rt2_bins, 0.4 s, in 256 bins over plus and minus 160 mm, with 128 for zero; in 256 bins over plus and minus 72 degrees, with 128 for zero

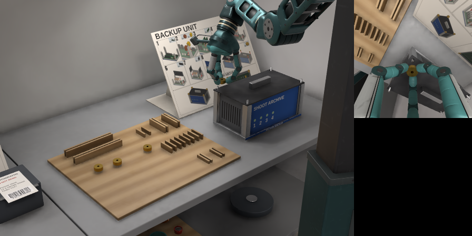R 536 131 164, 1 0 -100, 56 -83 1, 21, tips 0 -20 150, 15 9 150, -16 9 150. Base. Camera -926 557 816, 87 -17 -46, -19 -98 -1

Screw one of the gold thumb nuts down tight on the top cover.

0 132 136 120 129 128 128 245 128 128 128 128 128 128 128 128 128 128 128 128
